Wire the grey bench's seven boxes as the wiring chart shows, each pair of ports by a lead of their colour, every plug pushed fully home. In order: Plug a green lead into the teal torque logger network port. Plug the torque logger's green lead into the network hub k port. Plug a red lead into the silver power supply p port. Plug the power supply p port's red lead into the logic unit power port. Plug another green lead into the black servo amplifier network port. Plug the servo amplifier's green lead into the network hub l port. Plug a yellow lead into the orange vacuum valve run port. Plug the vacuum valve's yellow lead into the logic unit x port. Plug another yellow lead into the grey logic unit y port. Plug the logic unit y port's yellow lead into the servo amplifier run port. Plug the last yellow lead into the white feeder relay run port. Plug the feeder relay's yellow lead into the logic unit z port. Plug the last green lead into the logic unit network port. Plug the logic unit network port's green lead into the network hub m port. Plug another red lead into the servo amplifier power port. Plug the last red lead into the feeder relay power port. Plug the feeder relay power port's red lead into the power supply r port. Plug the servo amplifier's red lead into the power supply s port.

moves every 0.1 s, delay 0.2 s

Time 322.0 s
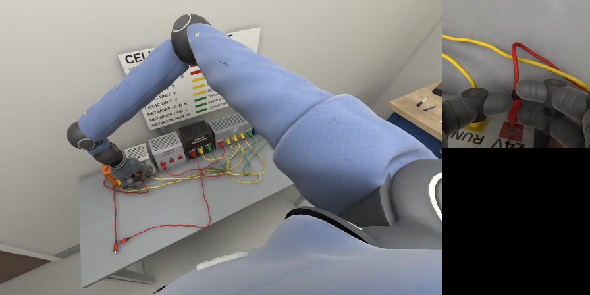C551 R407692360511599512413516454003t500485659i515509660m485512661e482551384 E474552

R498500503
R499499502
R499499501
R499499501
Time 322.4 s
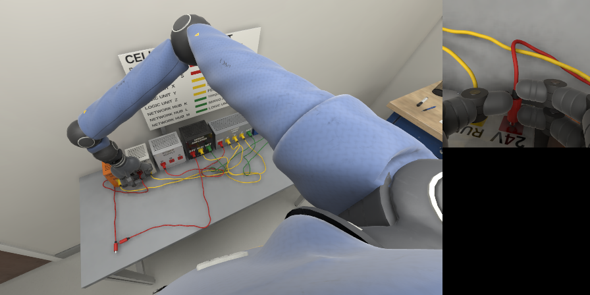C551 R406692361511599512413516454003t500485659i515509660m485512661e482551385 E474552

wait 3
Rt500518489i500487492m500484491
Rt500520487i500485490m500482490
R498499503
R496498505
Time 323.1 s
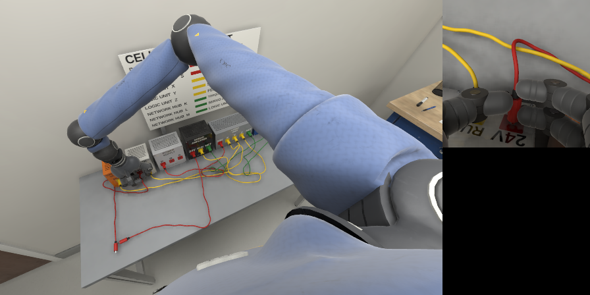C551 R406692362511599512413516454003t500485659i515509660m485512661e482551385 E474552

R496498507
R495499509m500481489
hold
R497498506
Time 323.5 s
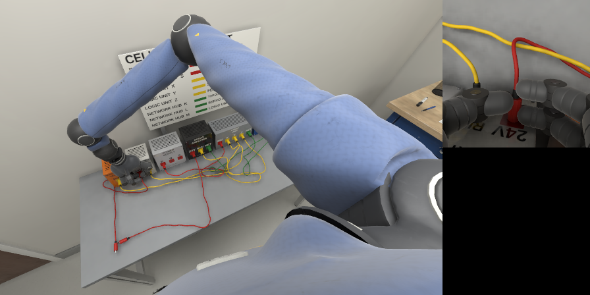C551 R405692364511599512413516454003t500485659i515509660m485512661e482551385 E474552

hold
hold
R499499502e498497499
R500500499
R500500498t500514490i500490493m500487492
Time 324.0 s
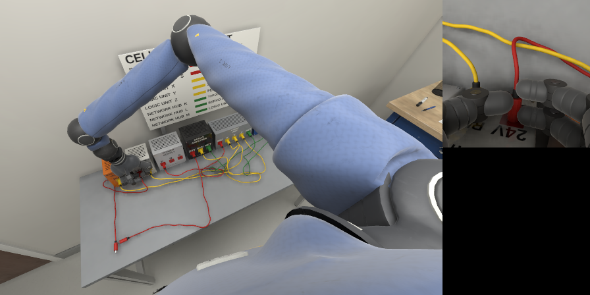C551 R405692364511599512413516454003t500485659i515509660m485512661e482552385 E474552

Rt500504496i500501497m500497496
Rt500496500i500508500m500505499
Rt500495500i500509500m500506499
Rt500494501i500509501m500506501
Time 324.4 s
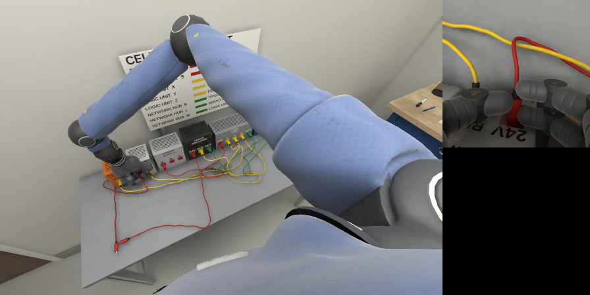C551 R405693363511599513413516454004t500485659i515510660m485513661e482551384 E474552

Rt500497500i500504500
Ri500501500m500501500
R500498499t500501500i500499500
R501495498m500499500
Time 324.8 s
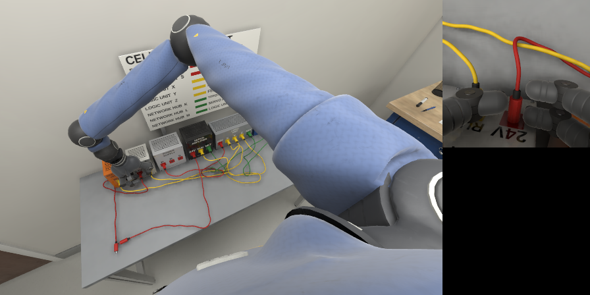C551 R405693363511599512413516454017t500480659i515519660m485519660e482551384 E474552

R501491496
R500485492500497500500
R500481485500492501500
R498478472499480501500
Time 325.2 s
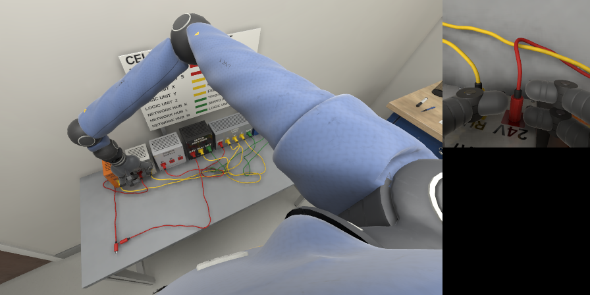C551 R406691363511599512413516454015t500481659i515518660m485518660e482550384 E474552

R496479460497468501500t500496500i500503500m500504500e493479495
R495484458497461501500e490479493
R496490462497458500500t500497500i500503500m500503500
R496494467498457500500
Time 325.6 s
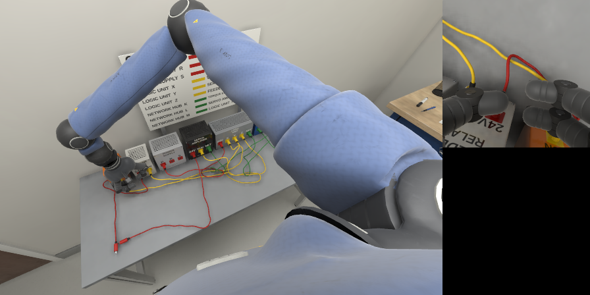C551 R405682351505599513430513430016t500480659i515519660m485519660e481541384 E474552

R498498469497457500500e494489495
R497498471497457500500e493488494
R497498471498457500500e493490494
R497499471498457499500e490491492
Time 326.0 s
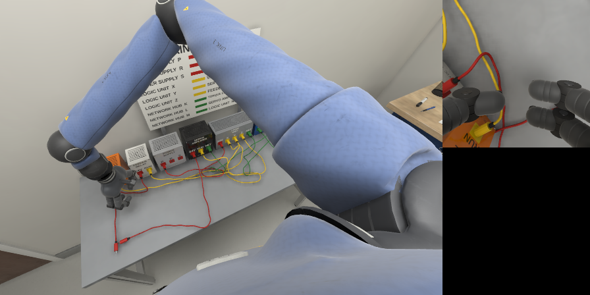C551 R403679336497599511488511401022t500477659i515521660m485522660e477534381 E474552

R496499471498457499500e489491491
R496499471498458499500e488490490
R497499471498457498500e485489487
R496499471499457498500e486496489
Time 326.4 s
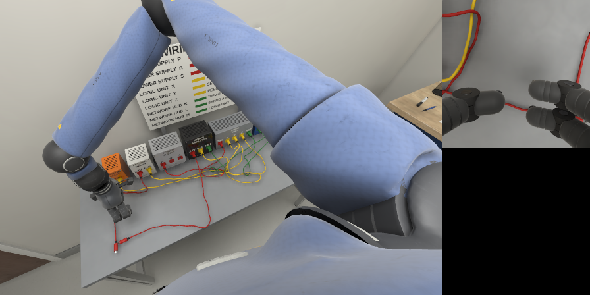C551 R401679324493600505552508415022t500477659i515521660m485522660e472529377 E474552

R496499470499457498500e489510494
R496500470499457498500e489513494
R496502469500458498500e487520493
R495504465501460498500e485529492
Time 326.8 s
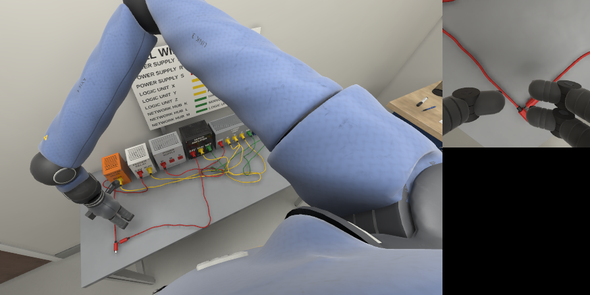C551 R400679311495600500594505466022t500477659i515521660m485522660e465527372 E474552

R495507464501463498500e481530487
R496510468501472498500e484532489
R497509475501483499500e489529492
R498505486501492500500e495516497
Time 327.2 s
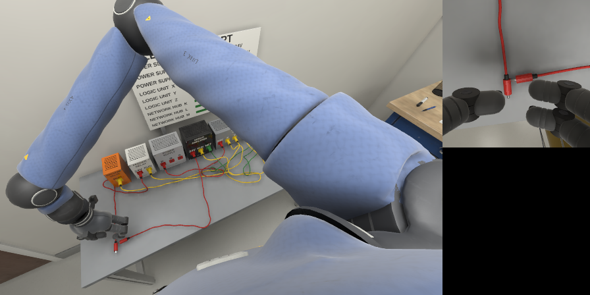C551 R398681296499600498596501527022t500477659i515521660m485522660e457537367 E474552

Re500506501
R500498499500500500500
R501499499
R500500500
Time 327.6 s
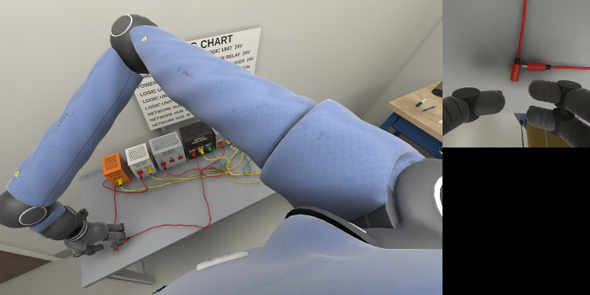C551 R397684290500600499590500543022t500477659i515521660m485522660e454546364 E474552

R498508502500501500500
R496517505500503500500
R495524508500504500500e509537507
R495528509500505500500e511543508
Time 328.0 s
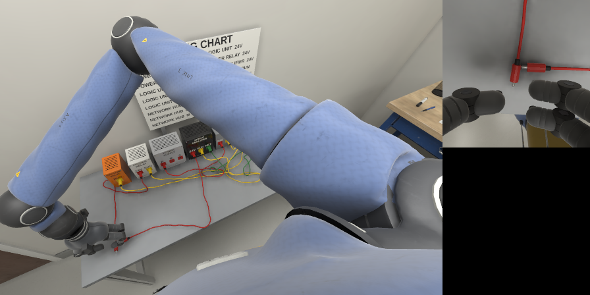C551 R396686290501600499591500542022t500477659i515521660m485522660e454547364 E474552

R498525506e506529503
R499518502501501501500
R500512499
R501510498
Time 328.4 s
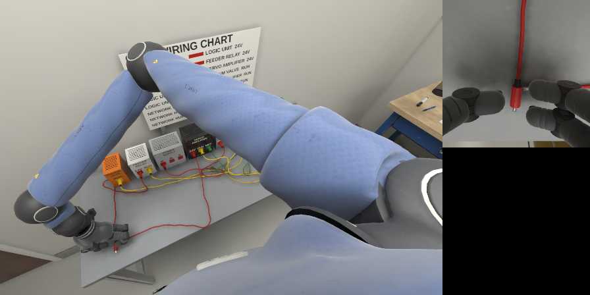C551 R395697294501600498593499537022t500477659i515521660m485522660e457560366 E474552

R500507499e504512502
R500506499e506515503
Re504510502
hold
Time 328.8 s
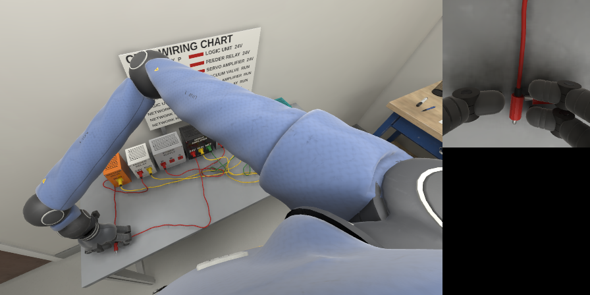C551 R394702294500600499593500537022t500477659i515521660m485522660e457565366 E474552

R500500499
Ri500501501
hold
R500499499
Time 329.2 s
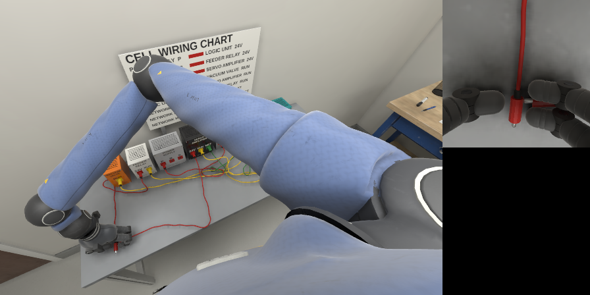C551 R395703294501600499593500537022t500477659i515521659m485521660e457567366 E474552

R500498499t500505500i500497501m500496501
Ri500496500m500495500
R500498499t500505500i500495500m500495500
Rt500504500i500495500m500495500
Ri500495500m500495500
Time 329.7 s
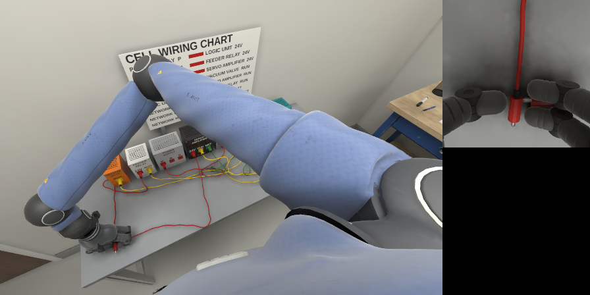C551 R395702294500600499593500537016t500480659i515519660m485519660e458567366 E474552

Rt500498500i500495500m500495500
Ri500495500m500495500
Ri500495500m500495500
Ri500495500m500501500
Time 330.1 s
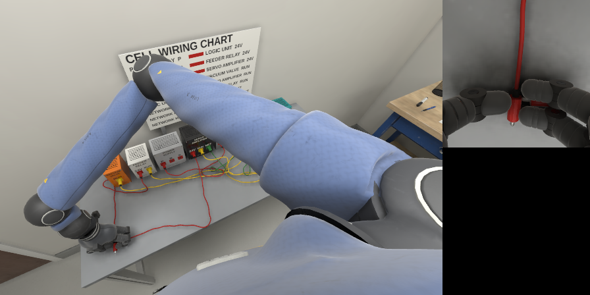C551 R394702294500600499593500537008t500483659i515513660m485513660e458567366 E474552

Rt500503499i500499499m500499499
Rt500508496i500497497m500496497
Rt500513494i500493495m500490495
Rt500513494i500491495m500489495
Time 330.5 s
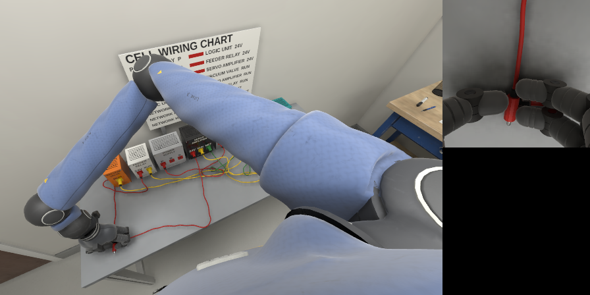C551 R394702294500600499593500537006t500481659i515509660m485511660e458567366 E474552

Rt500513493
Rm500488494
Rt500513493i500491495
hold
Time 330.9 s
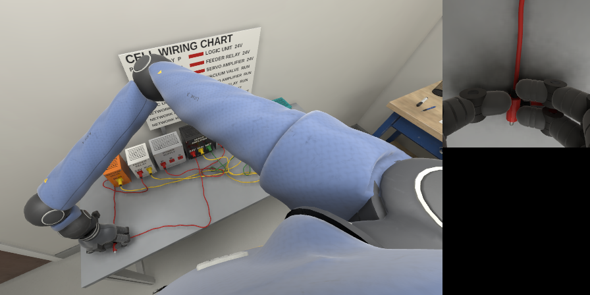C551 R394702294500600499593500537004t500483659i515509660m485511661e458567366 E474552

hold
hold
R500497499
R500494499
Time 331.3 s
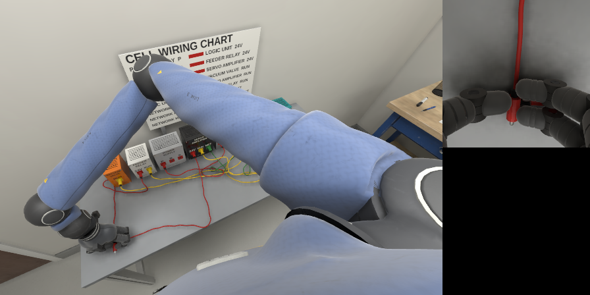C551 R394702294500600499593500536004t500484659i515509660m485511661e458567366 E474552

R500487499
R500481499
R501477499
R501477499
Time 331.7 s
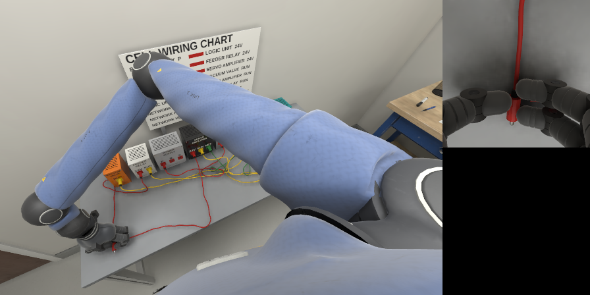C551 R394699294500600499593500537004t500484659i515509660m485511661e458565366 E474552

R500485500
hold
hold
hold
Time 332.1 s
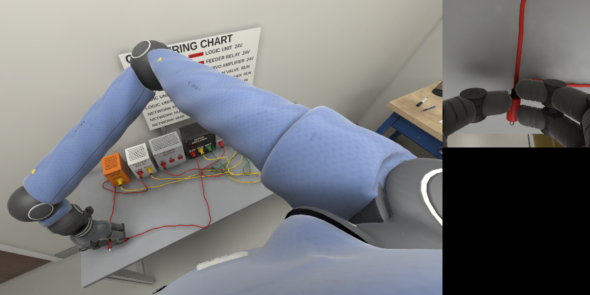C551 R394691294500600499593500537004t500484659i515509660m485511661e458559368 E474552

hold
hold
R501499499
hold
R501499499
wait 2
R506493508500507499500t500515491i500488493m500485492
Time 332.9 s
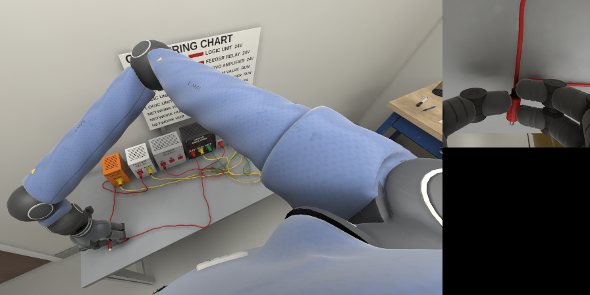C551 R395691294500600499593500537004t500484659i515509660m485511661e458559368 E474552

R513486519500514499500t500519488i500485491m500482490
R520481528500522498500t500520487m500481489
R525480534500528497500i500484490
R525483536499535498500
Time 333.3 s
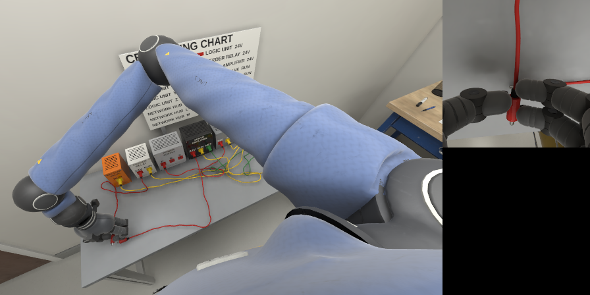C551 R399687300501600499598499522004t500484659i515508660m485511661e463558371 E474552

R525489535499541498500e540492526
R523495533499543497500t500521486e535487521
R520497530499543497500e537497520
R520499529499543498500e543508521
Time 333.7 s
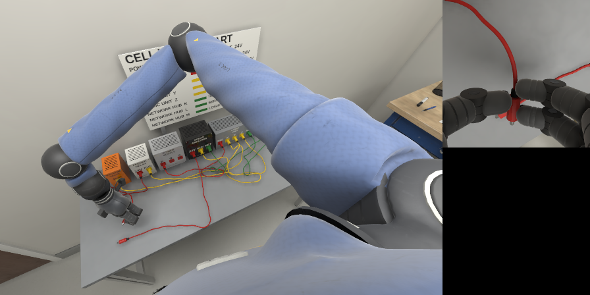C551 R410681316503600496594496466004t500484659i515508661m485511661e479556383 E474552

R521500529498544499500e548512521
R521499529498543499500
R520499529498543499500
R520499528499543499500
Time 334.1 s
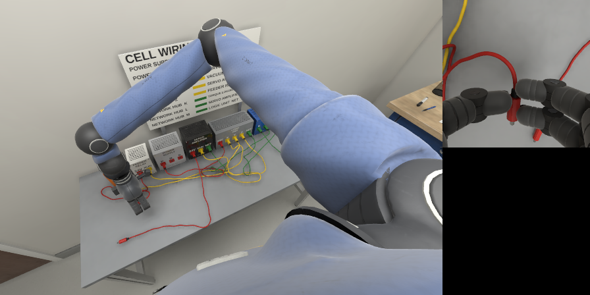C551 R419681329501600492552493415003t500484659i515508661m485511661e498556392 E474552

R520499528499543500500
R520499528499543500500e550511510
R521500529498544501500e552509508
R523503532498543501500
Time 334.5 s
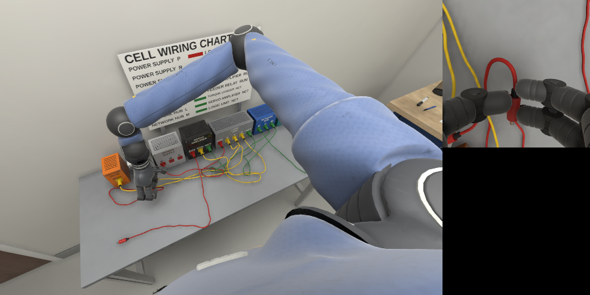C551 R428681342494599490487490401003t500484659i515508661m485511661e520562398 E474552

R526506535499542501500
R526507536500539502500
R523509534500535502500e547512499
R514513529500524502500e531509498
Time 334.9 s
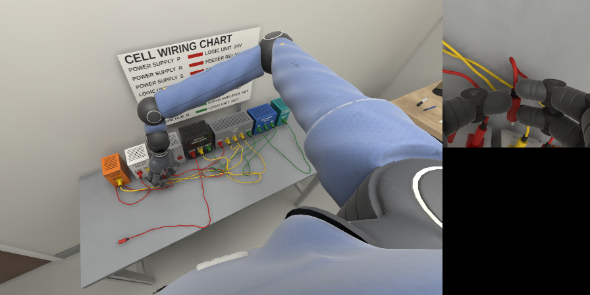C551 R439683358487599494430487430003t500484659i515508661m485511661e543567400 E474552

R504516523500511501500
R498514516500504500500
R496510510
R497504504
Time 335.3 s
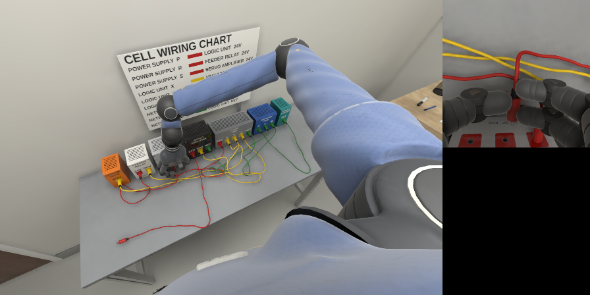C551 R444690371484599497412484455003t500484659i515508661m485511661e556571400 E474552

R500500500
hold
R500499499501500500500
hold
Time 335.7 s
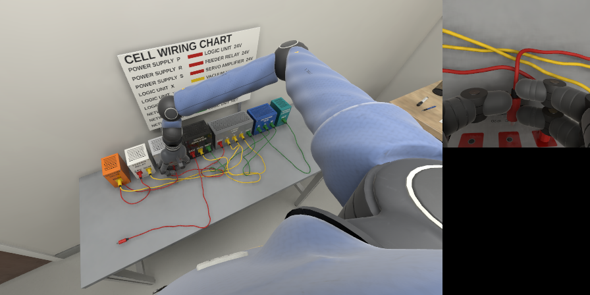C551 R443692373484599498412484455003t500484659i515508661m485511661e556573399 E474552

hold
R497499502
R496499506500501500500
R495499508
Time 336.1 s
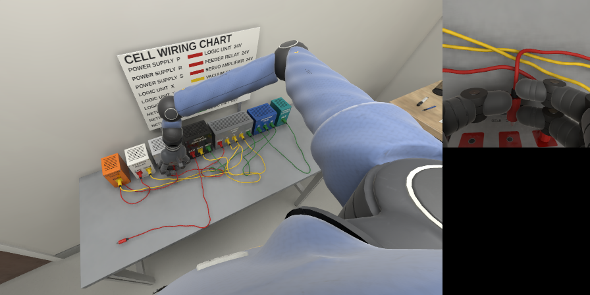C551 R443692373484599498412485455003t500484659i515508661m485511661e556573399 E474552

R495499508500501500500
R496498506
R497498503
R498499502
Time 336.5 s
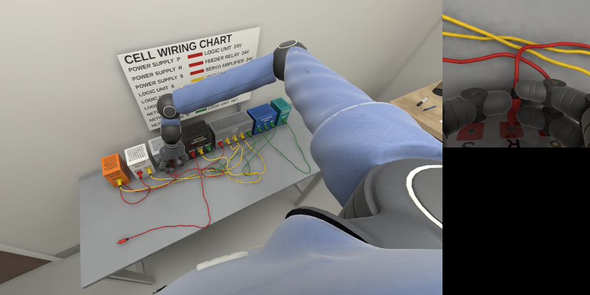C551 R441692377484599498411485456003t500484659i515508661m485511661e555573399 E474552

R498500503
R497500504
R496499504
R496499505
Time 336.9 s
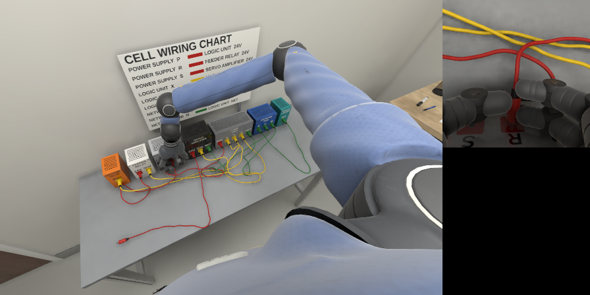C551 R440692379484599498411485456003t500484659i515508661m485511661e555573400 E474552

R495498507501500501500
R495498507
R495498507
hold
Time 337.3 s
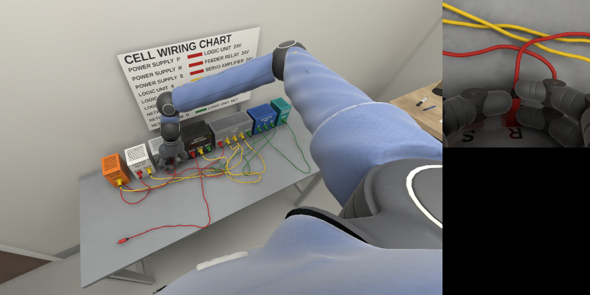C551 R440692380483599499412484456003t500484659i515508661m485511661e554573400 E474552

hold
R497499502
R499499499m500481489
R499499498t500515490i500490493m500487492
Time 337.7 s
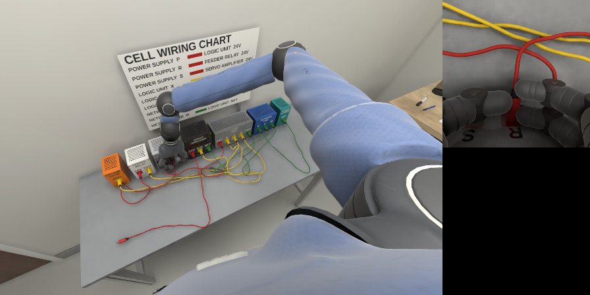C551 R439692381483599499412484456003t500484659i515508661m485511661e554573400 E474552

R499499498t500505496i500501497m500498496e499499500
Rt500497499i500509499m500506498e499499500
Rt500496500i500511500m500507499
Rt500496500i500510501m500507500
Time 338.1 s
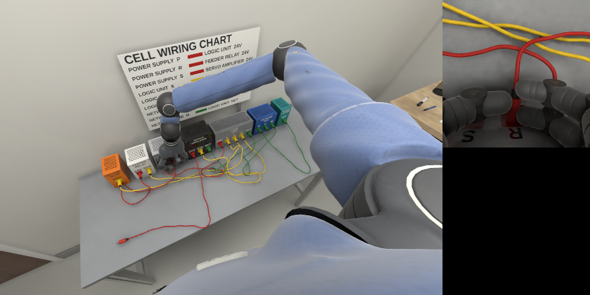C551 R440692380483599499411484456004t500484659i515509660m485512660e555573399 E474552

Rt500497501i500504501m500504501
Rt500499500m500501500
Ri500499500
R500495498t500501500
R500491496
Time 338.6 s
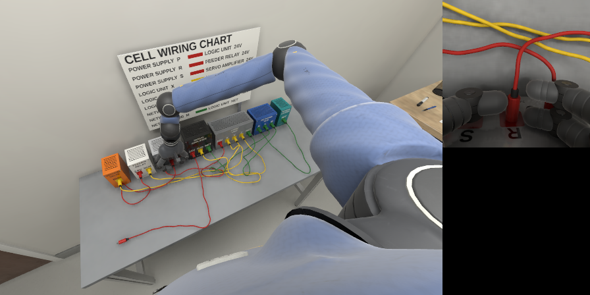C551 R440692380483599499412484456017t500480659i515519660m485519660e555573399 E474552

R499486492500499500500
R496483486500497499500
R489481475501492498500
R481482462501487498500t500496500i500503500m500503501e468487502
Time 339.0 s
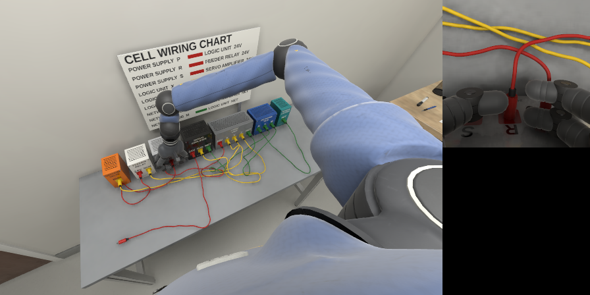C551 R440689378483598499412484455016t500480659i515518660m485518660e555572400 E474552

R477485456501482497500e458490500
R477488455501478497500t500497500i500503500m500503500e456493498
R478493455500475497500e455494496
R478496455501472497500
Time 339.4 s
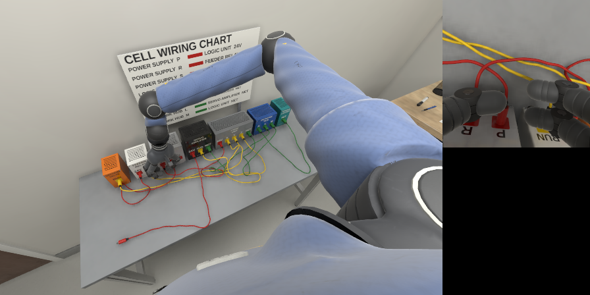C551 R432681364486599497422487439020t500478659i515520660m485520660e541567400 E474552

R478498454501469498500
R477499453501469498500
R477499454502469498500
R477498454502469498500e447492484
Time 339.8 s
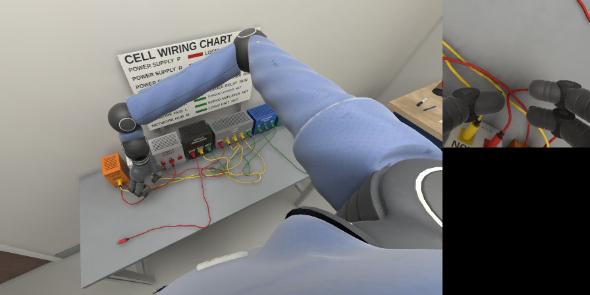C551 R423680344492599494454491412022t500477659i515521660m485522660e520564398 E474552

R477498454502470499500e443480480
R477499454502470499500e442473477
R478500455503472500500e445480474
R480502457502475500500
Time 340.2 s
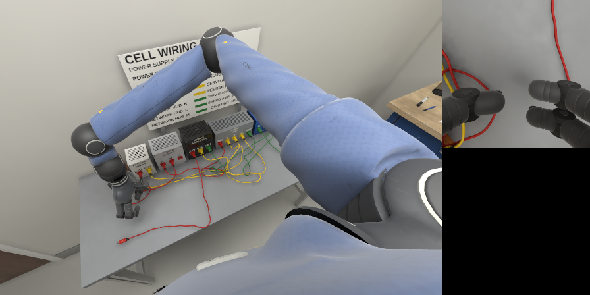C551 R413680324497600495500495400022t500477659i515522660m485522660e495559390 E474552

R481505460502479500500
R482508464502484500500
R486509470501490500500
R490507478501494501500
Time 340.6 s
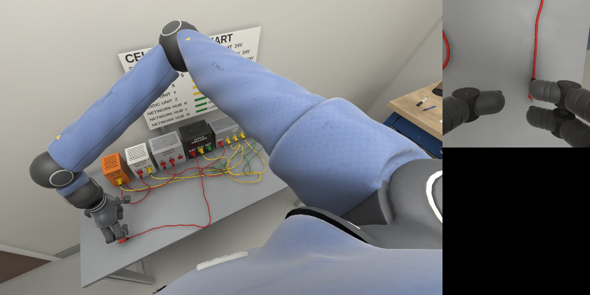C551 R404680305499600498538498408022t500477659i515522660m485522660e472554379 E474552

R495504487501497501500
hold
hold
hold
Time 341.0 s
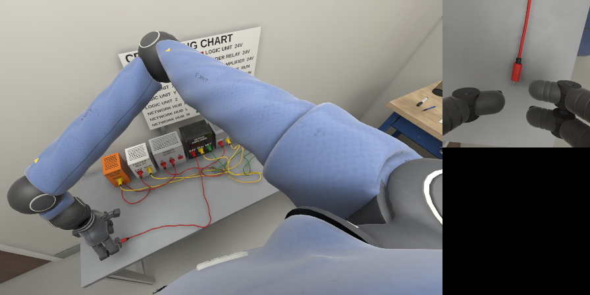C551 R399684296499600500548500412022t500477659i515522660m485522660e463556372 E474552

R503507501500501500500
R506517503500503500500
R508525504500505500500
R510529505500506500500
